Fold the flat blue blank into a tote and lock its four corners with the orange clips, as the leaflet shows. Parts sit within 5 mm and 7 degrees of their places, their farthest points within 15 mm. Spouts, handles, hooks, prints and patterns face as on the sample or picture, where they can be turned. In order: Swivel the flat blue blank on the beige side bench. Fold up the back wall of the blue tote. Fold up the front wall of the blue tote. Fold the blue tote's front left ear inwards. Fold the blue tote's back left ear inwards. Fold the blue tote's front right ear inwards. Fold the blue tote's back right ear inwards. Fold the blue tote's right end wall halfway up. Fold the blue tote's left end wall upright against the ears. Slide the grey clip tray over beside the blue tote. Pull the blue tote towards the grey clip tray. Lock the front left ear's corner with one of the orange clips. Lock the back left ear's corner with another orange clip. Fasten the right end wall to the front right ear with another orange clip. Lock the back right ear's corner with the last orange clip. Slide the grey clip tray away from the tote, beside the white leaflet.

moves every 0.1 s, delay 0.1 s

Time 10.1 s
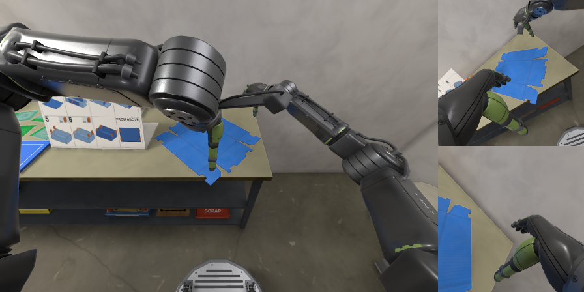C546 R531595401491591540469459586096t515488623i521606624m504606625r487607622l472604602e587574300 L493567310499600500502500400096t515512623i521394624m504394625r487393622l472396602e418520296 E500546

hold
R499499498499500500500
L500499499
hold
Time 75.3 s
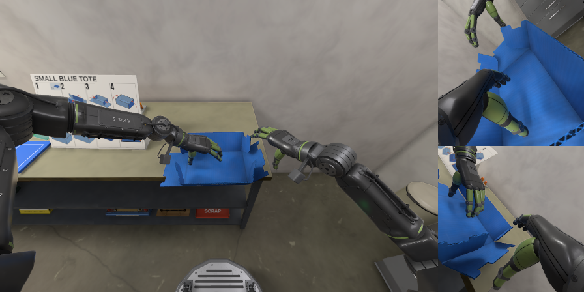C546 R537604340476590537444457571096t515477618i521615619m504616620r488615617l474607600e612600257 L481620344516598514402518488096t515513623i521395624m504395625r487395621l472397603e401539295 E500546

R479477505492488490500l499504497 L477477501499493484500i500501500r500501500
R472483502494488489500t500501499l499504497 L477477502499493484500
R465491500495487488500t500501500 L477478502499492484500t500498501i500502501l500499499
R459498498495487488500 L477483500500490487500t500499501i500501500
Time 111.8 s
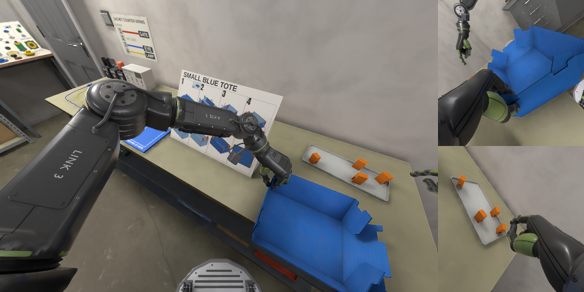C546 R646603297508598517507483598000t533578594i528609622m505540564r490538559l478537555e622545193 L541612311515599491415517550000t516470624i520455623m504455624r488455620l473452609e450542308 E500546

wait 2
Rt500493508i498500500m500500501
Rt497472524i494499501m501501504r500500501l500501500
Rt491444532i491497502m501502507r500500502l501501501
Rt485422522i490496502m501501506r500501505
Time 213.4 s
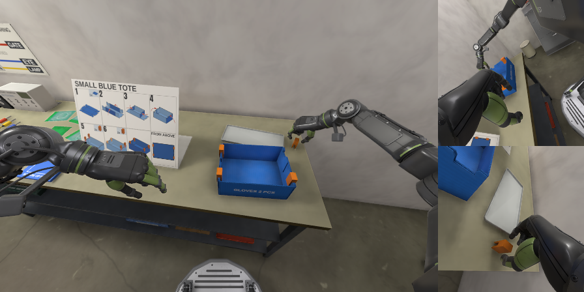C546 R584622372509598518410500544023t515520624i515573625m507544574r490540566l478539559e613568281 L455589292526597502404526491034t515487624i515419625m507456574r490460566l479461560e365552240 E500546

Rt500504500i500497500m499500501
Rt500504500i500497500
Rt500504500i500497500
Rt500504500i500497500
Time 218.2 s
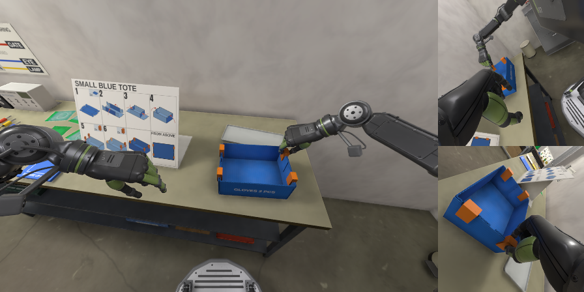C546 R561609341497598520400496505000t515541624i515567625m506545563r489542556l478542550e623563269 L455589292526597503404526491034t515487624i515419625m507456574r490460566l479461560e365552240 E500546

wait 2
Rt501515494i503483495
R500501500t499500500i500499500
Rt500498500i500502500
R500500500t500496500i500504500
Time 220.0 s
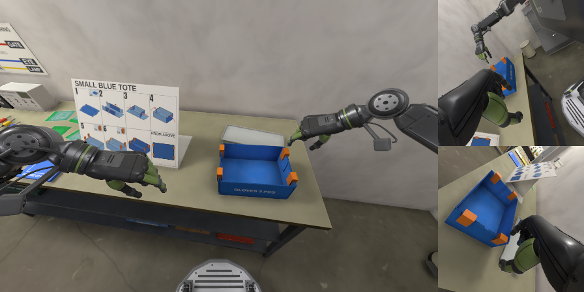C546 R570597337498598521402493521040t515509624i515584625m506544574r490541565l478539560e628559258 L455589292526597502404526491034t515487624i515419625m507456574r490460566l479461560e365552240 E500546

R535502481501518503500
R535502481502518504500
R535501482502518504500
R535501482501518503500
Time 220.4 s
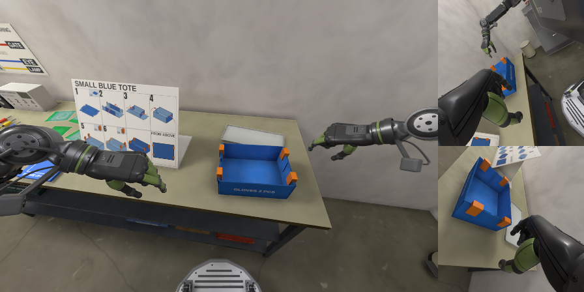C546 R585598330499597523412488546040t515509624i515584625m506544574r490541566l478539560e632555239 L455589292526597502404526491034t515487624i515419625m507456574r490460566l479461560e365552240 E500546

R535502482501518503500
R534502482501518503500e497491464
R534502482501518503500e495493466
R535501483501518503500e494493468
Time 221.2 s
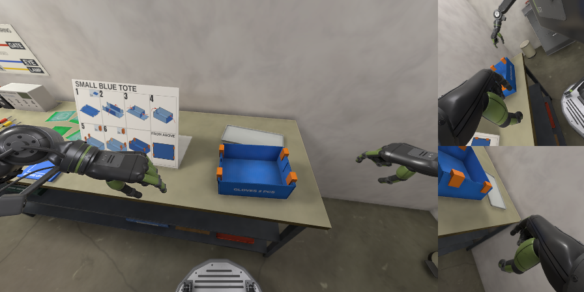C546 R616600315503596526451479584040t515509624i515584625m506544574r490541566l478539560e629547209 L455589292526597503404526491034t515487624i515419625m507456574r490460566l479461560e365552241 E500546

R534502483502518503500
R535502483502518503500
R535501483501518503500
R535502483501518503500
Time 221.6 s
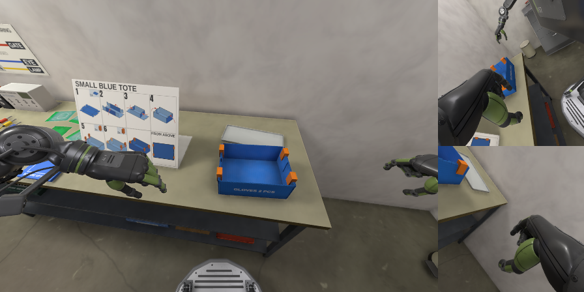C546 R631601307506596528477474594040t515509624i515584625m506544574r490541566l478539560e625544200 L455589292526597503404526491034t515487624i515419625m507456574r490460566l479461560e365552241 E500546

R535502483501518503500
R532501484501517503500
R519500490501511501500
R506500497500504500500
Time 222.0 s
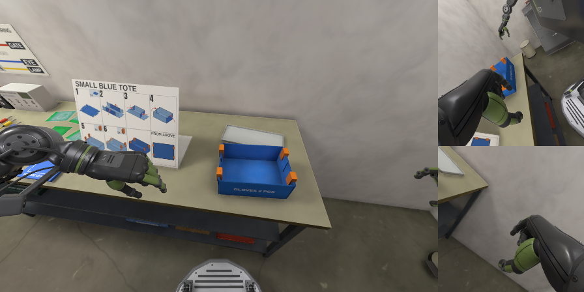C546 R646602300508596527504473596040t515509624i515584625m506544574r490541566l478539560e622540195 L455589292526597503404526491034t515487624i515419625m507456574r490460566l479461560e365552241 E500546

hold
hold
hold
R499499501
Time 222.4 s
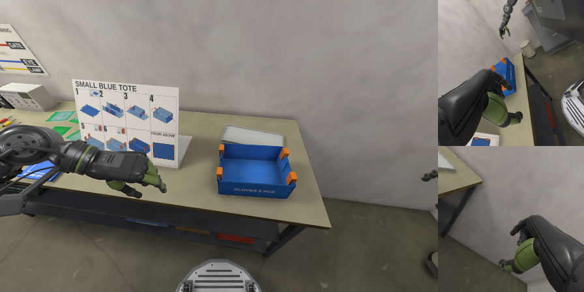C546 R648602299509596527508472596040t515509624i515584625m506544574r490541566l478539560e622539195 L455589292526597503404526491034t515487624i515419625m507456574r490460566l479461560e365552241 E500546

R499499502
R498500503
hold
R499499501
hold
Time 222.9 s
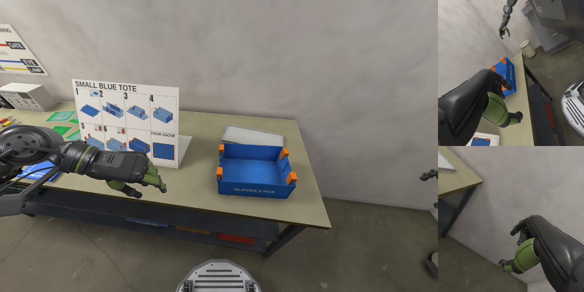C546 R647602300509596527507472596040t515509624i515584625m506544574r490541566l478539560e622539196 L455589292526597503404526491034t515487624i515419625m507456574r490460566l479461560e365552241 E500546

hold
Rt505502501i500504500m500500501
Rt530518499i502519497m499499515r500499507l501500501
Rt551542486i506539488m498529546r499507532l500500514
Rt550564468i508549477m498581544r495547553l492522540
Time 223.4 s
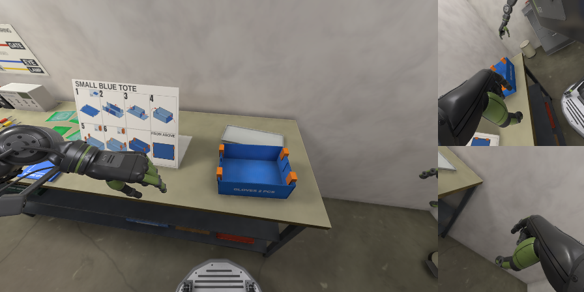C546 R647602300509596527507472596037t532517625i516596624m506542583r490540570l479539561e622539196 L455589292526597503404526491034t515487624i515419625m507456574r490460566l479461560e365552241 E500546

Rt521572455i509538477m499602515r493592534l482564537
Rt490559460i507520484m500578487r494592503l478580511
Rt482535476i504508491m501535481l486562487
Rt488513492i502502498m500508494l495525485
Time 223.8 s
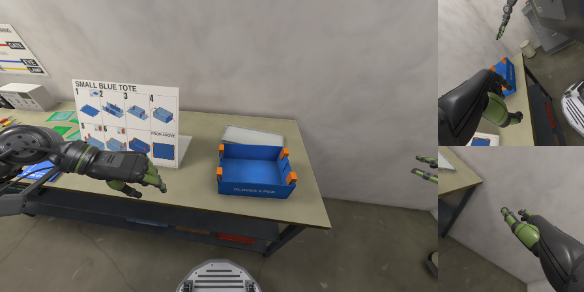C546 R648602300509596527507472596031t565597578i526640600m504644611r483630610l460607598e622539196 L455589292526597503404526491034t515487624i515419625m507456574r490460566l479461560e365552241 E500546

Rt497498505i501494507m500482511r501494504l501505496
Rt494488514i502483515m500424515r503446517l504478514
Rt486482517i502478517m501396477r506405491l513435509
Rt477480514i502477515m501418443r506413452l518420477
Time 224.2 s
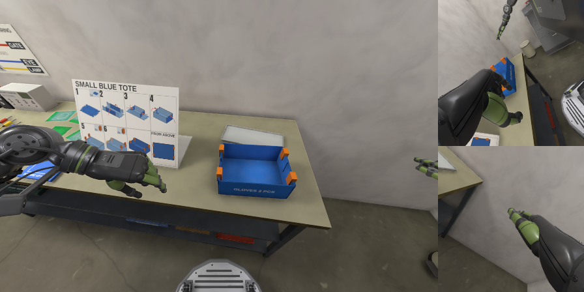C546 R648602300509596527507472596004t554596584i528631609m504599626r485606619l461608598e622539196 L455589292526597503404526491034t515487624i515419625m507456574r490460566l479461560e365552241 E500546

Rt481486507i501485508r503452443l513443453
Rt489492503i500490505l508480457
Rt497497500m500501493r501500490l503500481
Rt500498501m500501497r500501494l502501495
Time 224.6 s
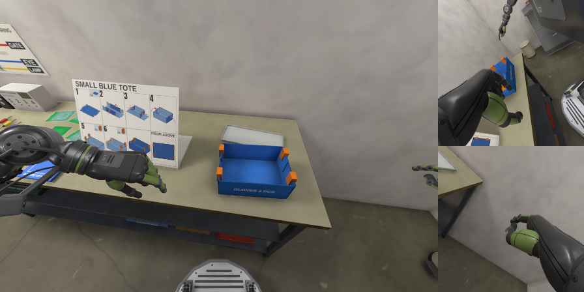C546 R647602300509596527507472596000t533579595i529612621m505540566r490536564l477536557e622539196 L455589292526597503404526491034t515487624i515419625m507456574r490460566l479461560e365552241 E500546

Rr500501495l501501498 B501502504
Rt500499500i500499500m500500499 B504507515
B507515532
B511523547
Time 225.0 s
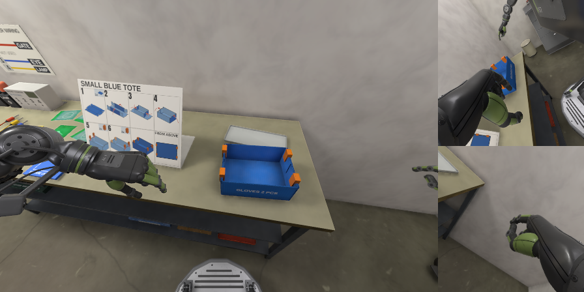C546 R647603300509596527508472596000t533578595i529610621m505541564r490537559l478538554e621539194 L454589292525597503404526491034t515487624i515419625m507456574r490460566l479461560e364552243 E500546

B513529559
B515532566
B515533568
B514533566
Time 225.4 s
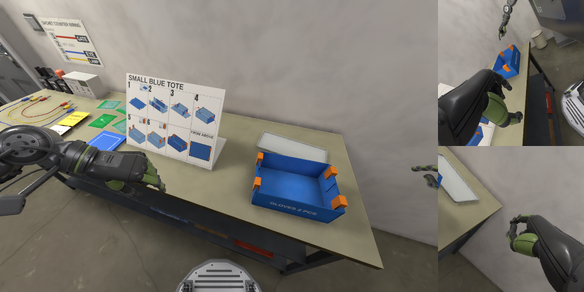C546 R647602300509596527507473596000t533578594i529610621m505541564r490537559l478538554e623538191 L454589292526597502404526491034t515487624i515419625m507456574r490460566l479461560e367552243 E500546

B512529560
B511524550
B508517536
B504509519
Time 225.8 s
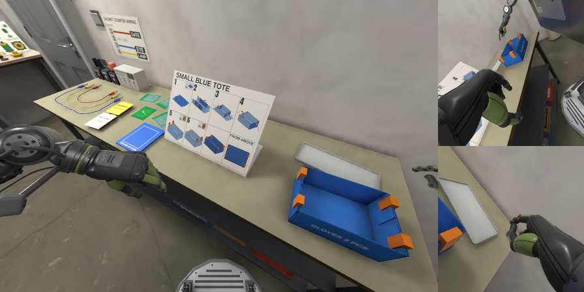C546 R648602300509596527507473596000t533578594i529610621m505541564r490537559l478538554e624539193 L455589292526596503404526491034t515487624i515419625m507456574r490460566l479461560e367552242 E500546

hold
hold
hold
hold
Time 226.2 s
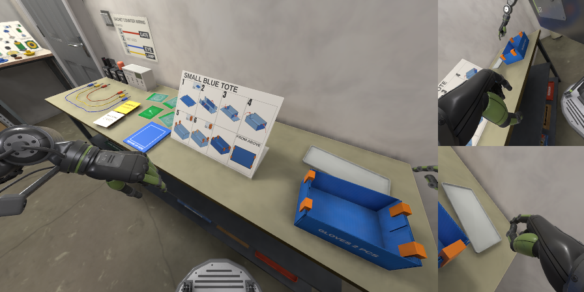C546 R648602300509596527508473596000t533578594i529610621m505541564r490537559l478538554e622539196 L455589292526597503404526491034t515487624i515419625m507456574r490460566l479461560e364552241 E500546

hold
hold
hold
hold
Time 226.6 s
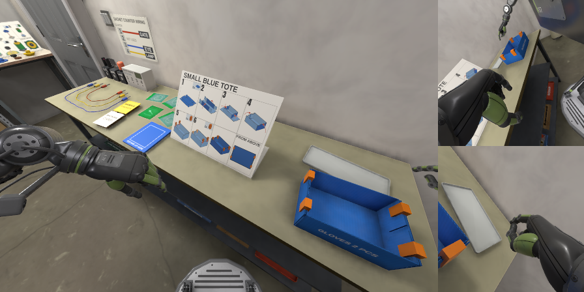C546 R648602300509596527507472596000t533578594i529610621m505541564r490537559l478538554e622539195 L455589292526597503404526491034t515487624i515419625m507456574r490460566l479461560e365552241 E500546

hold
R509508500497494501500
R517516500494487503500
R519519501493483504500
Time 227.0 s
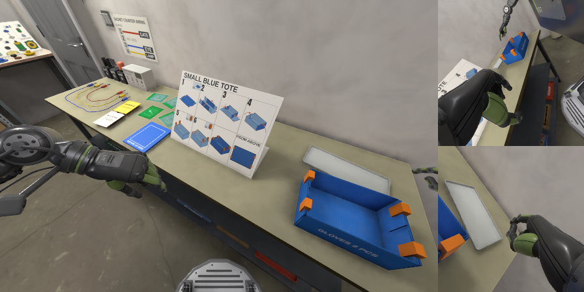C546 R650605300506597524502475597000t533578594i529610621m505541564r490537559l478538554e623542196 L455589292526597503404526491034t515487624i515419625m507456574r490460566l479461560e365552241 E500546

R519519501493483504500
R518519501493483503500
R518518501493483503500
R518518501493484503500
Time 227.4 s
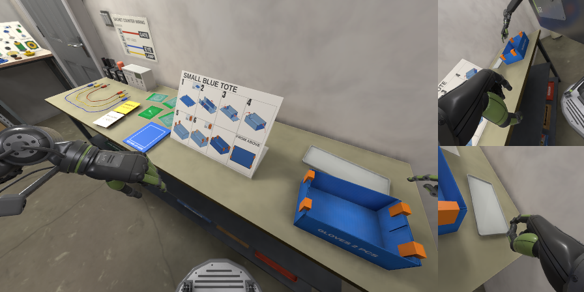C546 R658613299495599514478485596000t533578594i529610621m505541564r490537559l478538554e628554206 L455589292526597503404526491034t515487624i515419625m507456574r490460566l479461560e364552241 E500546

R518519501493484503500
R516520501494485503500
R513519502495486502500
R509518503496489501500
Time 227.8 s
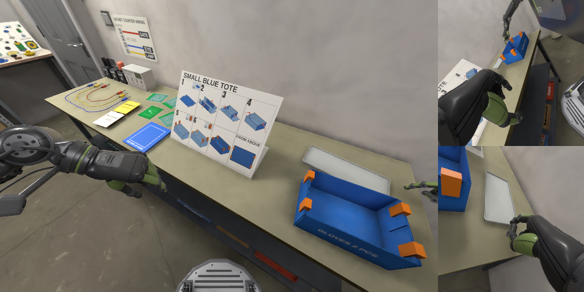C546 R665622299487599503457491590000t533578594i529610621m505541564r490537559l478538554e632556226 L455589292526597503404526491034t515487624i515419625m507456574r490460566l479461560e364552241 E500546

R504517504497492500500
R500515506498494500500
R495512508498496500500
R487507511499497500500
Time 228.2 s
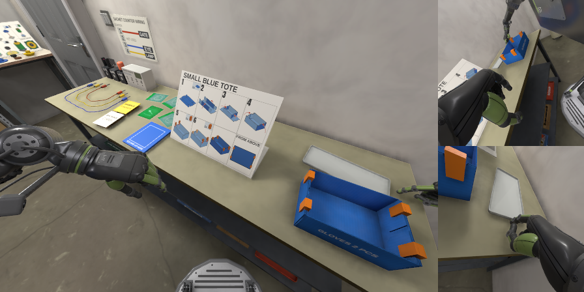C546 R666629301485599498446494584000t533578594i529610621m505541564r490537559l478538554e631559245 L454589292526597503404526491034t515487624i515419625m507456574r490460566l479461560e364552240 E500546

R481501515
R475498518500499500500
R470497521500499500500i500501500
R469498522500498500500
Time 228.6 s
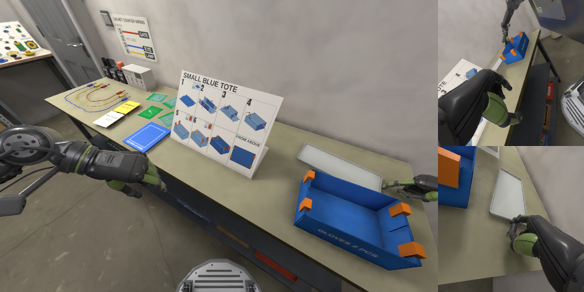C546 R657631308485599496444495582000t533578594i529609622m505541564r490537559l478538554e631558244 L454589292526597503404526491034t515487624i515419625m507456574r490460566l479461560e364552241 E500546

R469499522500498500500
R469498523500498500500i500502499
R470498522500498500500
R469499522500498500500
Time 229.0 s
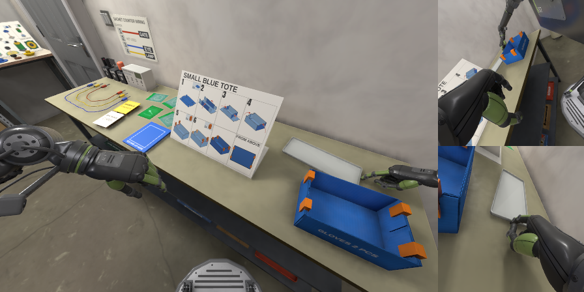C546 R644631317486599496441495581000t533578594i529609622m505541564r490537559l478538554e631557243 L455589292526597503404526491034t515487624i515419625m507456574r490460566l479461560e364552240 E500546

R471499521500498500500
R482498513i500501500
R494498504
hold
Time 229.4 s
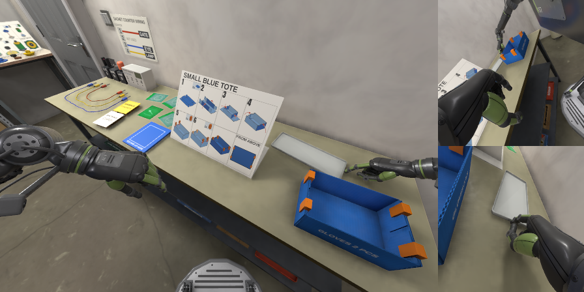C546 R635631324486599495439496579000t533578594i529610621m505541564r490537559l478538554e631557246 L455589292526597503404526491034t515487624i515419625m507456574r490460566l479461560e365552240 E500546

hold
Ri500499500
R499499499
R500499498
R500499498
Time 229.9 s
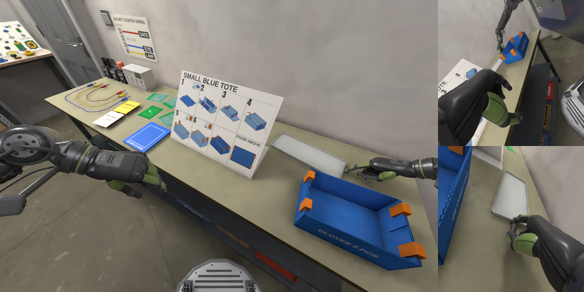C546 R635631324486599495439495579000t533578594i529610621m505541564r490537559l478538554e631557246 L455589292526597503404526491034t515487624i515419625m507456574r490460566l479461560e365552240 E500546

hold
hold
R488499508501500500500
R477499518501499500500
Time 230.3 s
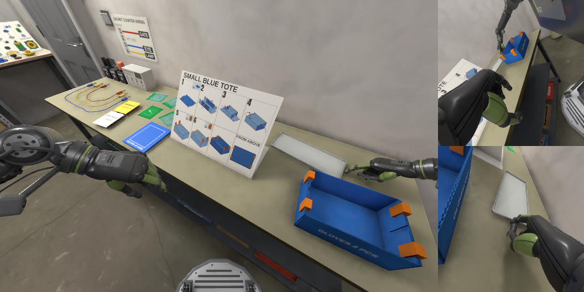C546 R635631324486599495440495580000t533578594i529610621m505541564r490537559l478538554e631557246 L455589292526597503404526491034t515487624i515419625m507456574r490460566l479461560e365552240 E500546

R472498522
R473498522501499499500
R473499522i500501500
R473499521501499499500
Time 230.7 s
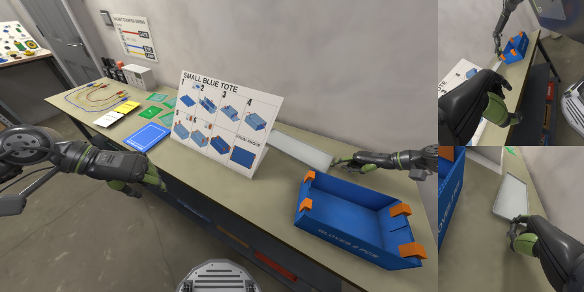C546 R623631333487599497438494578000t533578594i528609622m505541564r490537559l478538554e630558250 L455589292526597503404526491034t515487624i515419625m507456574r490460566l479461560e365552240 E500546

R473499521501499500500i500502500
R473498521502499500500
R473498521i501502499
R475499519501499499500i501502499
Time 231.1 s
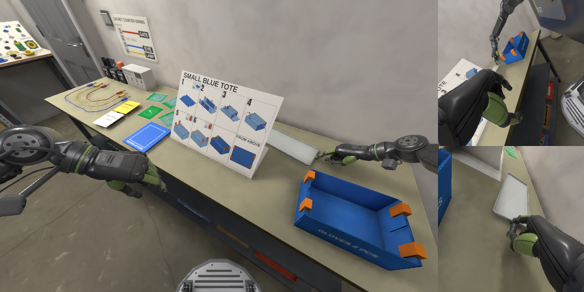C546 R612631342487599498437493578000t533578594i528610622m505541564r490537559l478538554e628558256 L455589292526597503404526491034t515487624i515419625m507456574r490460566l479461560e365552240 E500546

R485499511
R495498504
hold
hold
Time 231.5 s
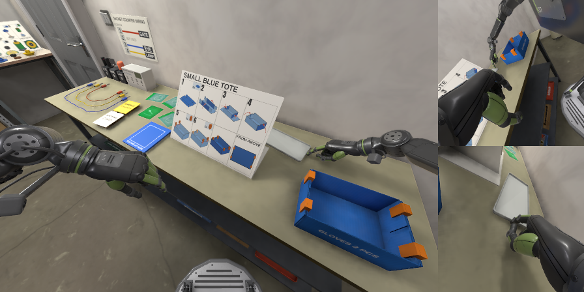C546 R607631347488599498437494577000t533578594i529611621m505541564r490537559l478538554e626558261 L455589292526597502404526491034t515487624i515419625m507456574r490460566l479461560e365552240 E500546

Ri500499500
R497499501
R489499510501500500500
R481499520
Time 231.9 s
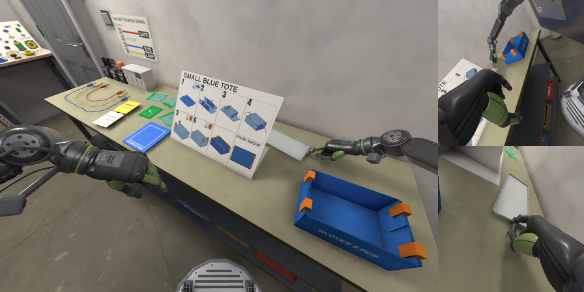C546 R606631348488599499437493577000t533578594i529609621m505541564r490537559l478538554e626558261 L455589292526597503404526491034t515487624i515419625m507456574r490460566l479461560e365552240 E500546

R477500525501500500500i500501500
R477500525502500500500
R477499525i499501500e487499523
R477498525502501500500
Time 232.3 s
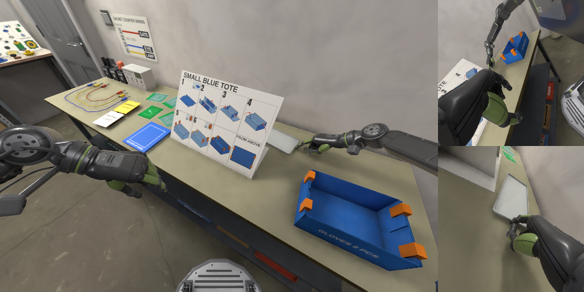C546 R596631358487599500436492577000t533578594i529609622m505541564r490537559l478538554e622560269 L455589292526597502404526491034t515487624i515419625m507456574r490460566l479461560e365552240 E500546

R477498525
R478499524502500499500i500501499
R478499524
R480499522
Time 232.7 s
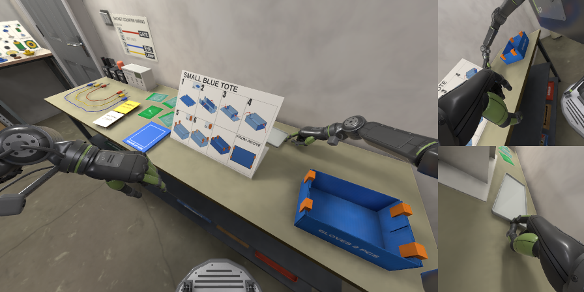C546 R587631369488599503437490577000t533578594i528609622m505541564r490537559l478538554e615560280 L455589292526597503404526491034t515487624i515419625m507456574r490460566l479461560e365552240 E500546

R487499512501500500500i501502499
hold
R501498499
R501498499
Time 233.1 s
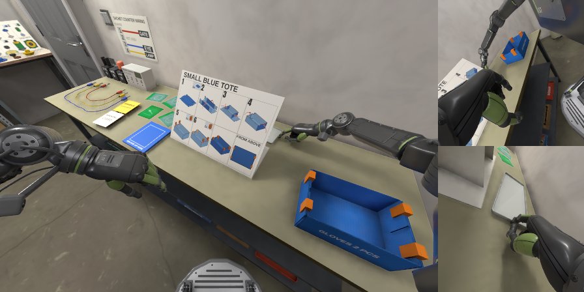C546 R582631374488599503437490577000t533578594i529610621m505541564r490537559l478538554e611561285 L455589292526597502404526491034t515487624i515419625m507456574r490460566l479461560e365552240 E500546

R498499501i500499501
R489499511501500500500
R479499520
R474499524502500500500
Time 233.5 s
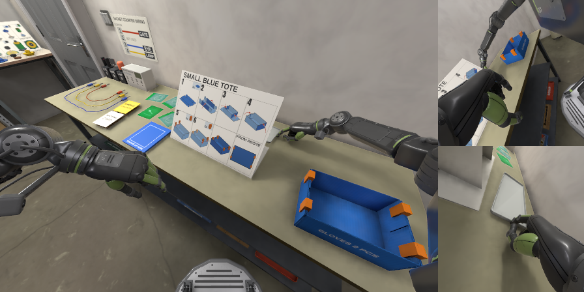C546 R579631377488599504437489577000t533578594i529609622m505541564r490537559l478538554e609562287 L455589292526597503404526491034t515487624i515419625m507456574r490460566l479461560e365552240 E500546

R475499524
R476499524502500499500i500502499
R476499523502499499500
R476499523502499500500
